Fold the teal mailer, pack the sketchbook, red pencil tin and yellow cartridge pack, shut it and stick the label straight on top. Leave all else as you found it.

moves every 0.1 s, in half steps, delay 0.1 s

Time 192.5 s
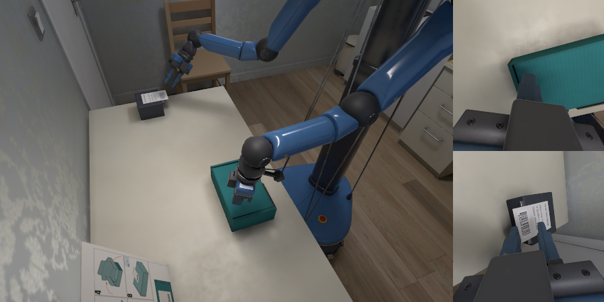C547 R434672514445568453433429476030e543631517 L508674360483598502511500599000e590612394

L500498500
L502498499
hold
hold
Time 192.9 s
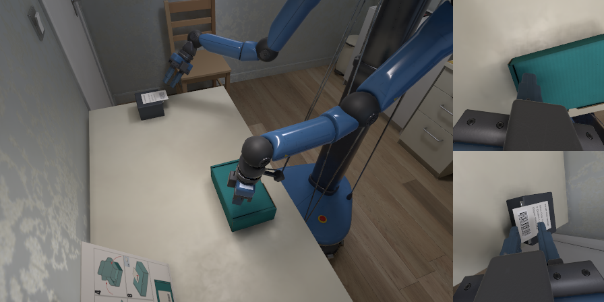C547 R434672514444568453433430476030e543631517 L508674360483598502512500599000e590612394

hold
R491522503
R483544506
R478550497
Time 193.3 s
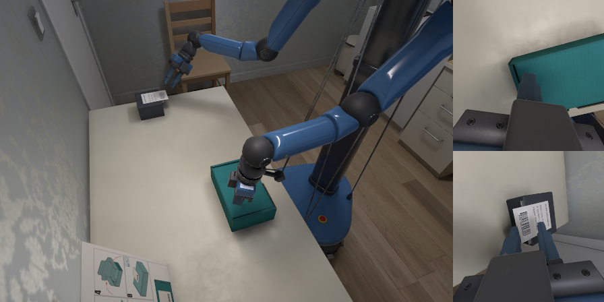C547 R434674514444568453433429476030e542630517 L508674360483598502512500599000e590612394

R476544487
R478532484
R483518487
R490498491
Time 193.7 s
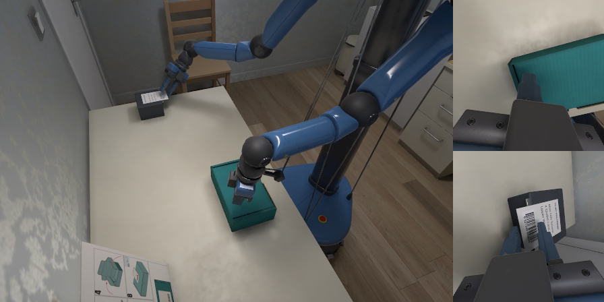C547 R428684512445568453433430476030e535627518 L508674360483599502512500599000e590612394

R494484496
R496480499
R493482498
hold
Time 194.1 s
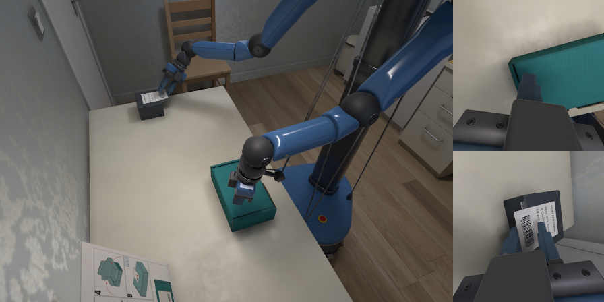C547 R427682511445569453433430476030e535627518 L508674360483598502512500599000e590612394

hold
R500500500
R501498502500500500470
R503498501
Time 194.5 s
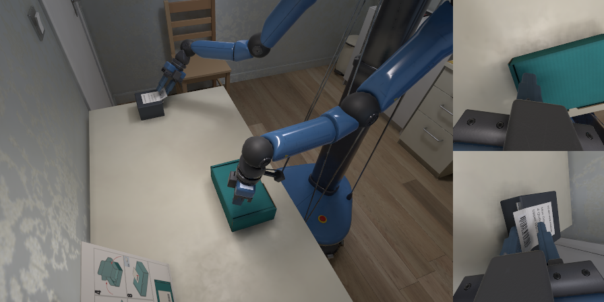C547 R426681511445569453433430476030e534626518 L508674360483599502512500599000e590612394

hold
hold
hold
hold
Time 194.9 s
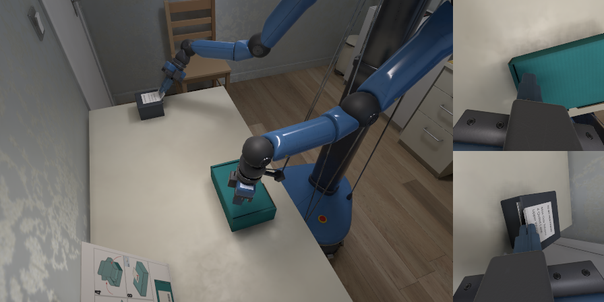C547 R426681511445569453433430476000e535626518 L508674360483598502512500599000e590612394

hold
hold
R501492502
R506478504
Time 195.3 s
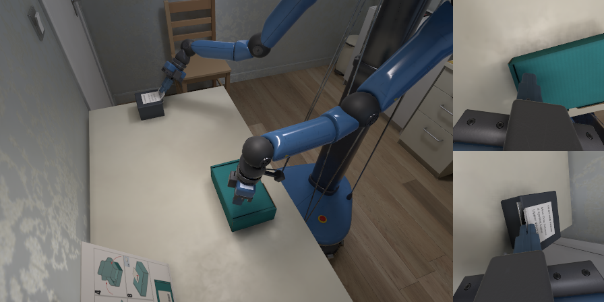C547 R426680511445569453433430476000e535626518 L508674360483598502512500599000e590612394

R518456515
R527434524
R526418521
R522416507498500501500
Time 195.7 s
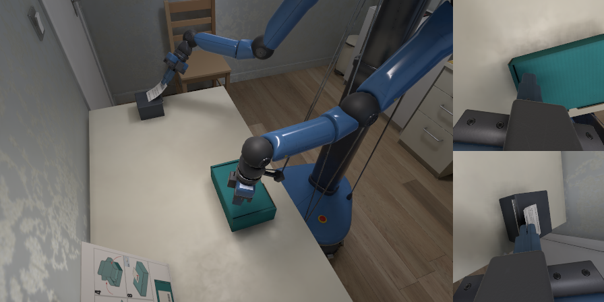C547 R430669515444569453433430476000e538629518 L508674360483599502512500599000e590612394

R529440469496502506500
R543466430493506511500
R556486411493506509500
R559492408494502508500
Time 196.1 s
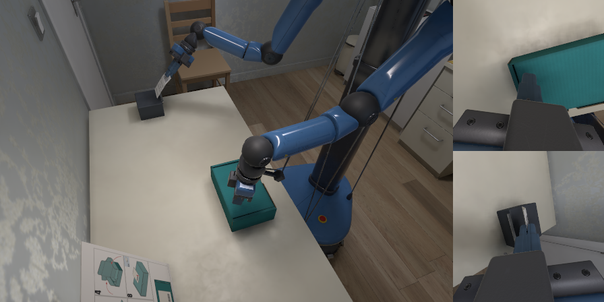C547 R438658506440564453436426481000e547633514 L508674360483599502512500599000e590612394

R559496408496500506500
R558498410498500505500
R558500412498500505500
R558500412497500503500
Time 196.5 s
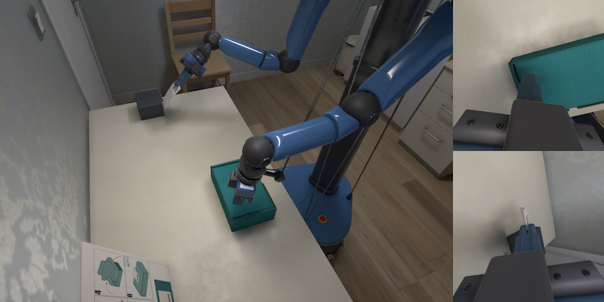C547 R452657483436560452439422483000e568638506 L508674360483599502512500599000e590612394

R558500410497500503500
R558500410499500504500
R560502411499500504500
R560502411497500503500
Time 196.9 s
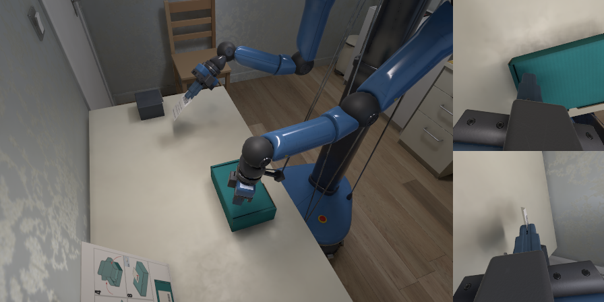C547 R463657466434558452441421484000e578639505 L508674360483599502512500599000e590612394

R558504412497500503500
R559504414499498503500
R559504414499498503500
R558504412499498503500
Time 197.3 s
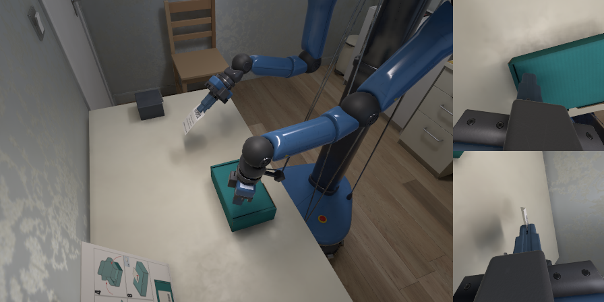C547 R478658444433556452443419485000e587638510 L508674360483599502512500599000e590612394

R558506412499498503500
R561508413499498503500
R561508413499498503500
R558508412499498503500
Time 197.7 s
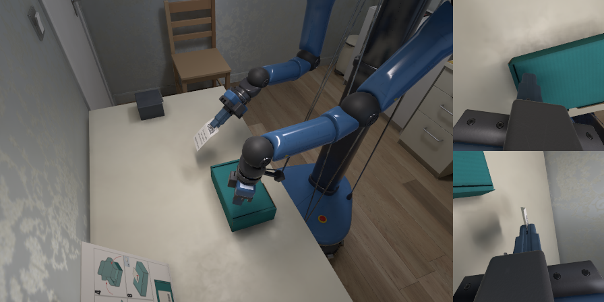C547 R490660427432555451445418484000e586638512 L508674360483599502512500599000e590612394

R558508412499498503500
R561510413499498503500
R562512415501498502500
R562512415501498502500
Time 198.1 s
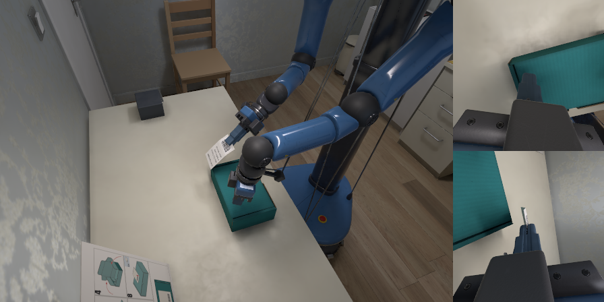C547 R503662407431553450447416484000e580639508 L508674360483599502512500599000e590612394

R562514415499496503500
R558514423499496503500
R536508451501498502500
hold
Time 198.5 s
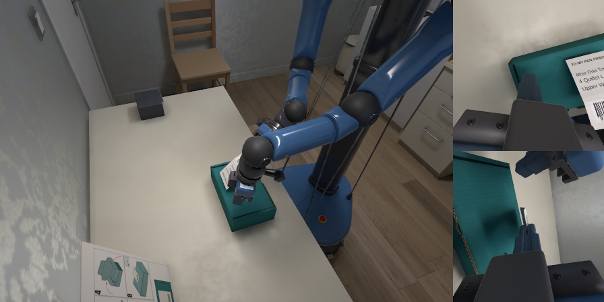C547 R516665390431551449450415484000e577639498 L508674360483599502512500599000e590612394

hold
hold
R501500502
hold
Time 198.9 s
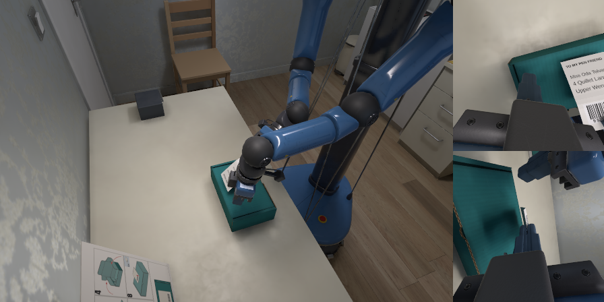C547 R516665389431551449450415483000e576638496 L508674360483598502512500599000e590612394

R502508499
R503524501
R507534502 L493502517
R512536504 L483508548
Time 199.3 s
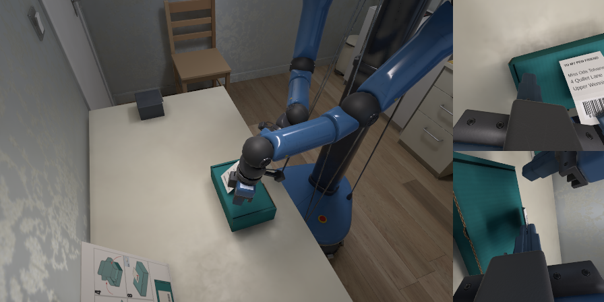C547 R516668389431551449450415483000e577638496 L508674361483598502511500599000e590612394

R513534506 L477512569
R513534508 L476512576
R515534507 L474512577
R517534505 L475514574
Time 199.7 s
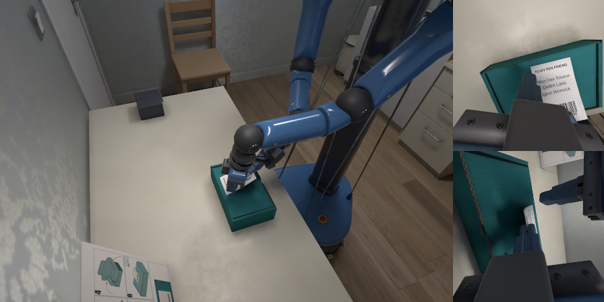C547 R519676390431551449450415483000e577639498 L503677376483599502512500599000e588613400

R511526502 L481520555
L492532526
R502502499 L498538505
L500534500
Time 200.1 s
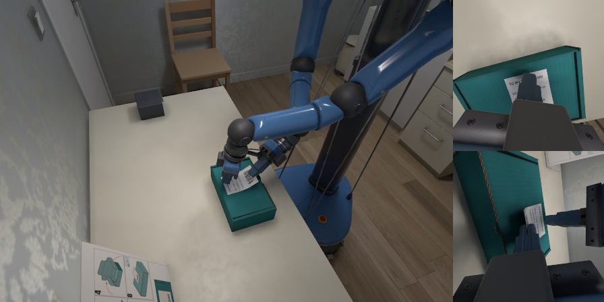C547 R521681391431551449450415483000e577639498 L499683385483599502511500599000e586612405

R500500500500500500513 L500524500
hold
R502500499
hold
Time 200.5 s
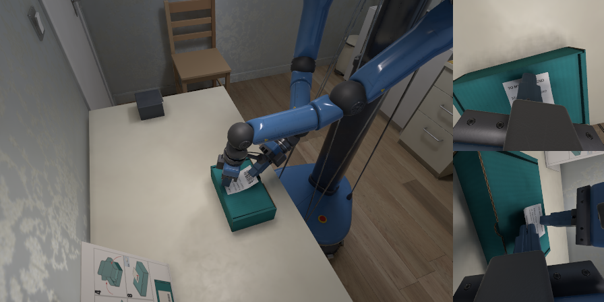C547 R521681391430551449450415484007e577639498 L499685385483598502511500599000e584610405

L502514499
hold
hold
hold
hold
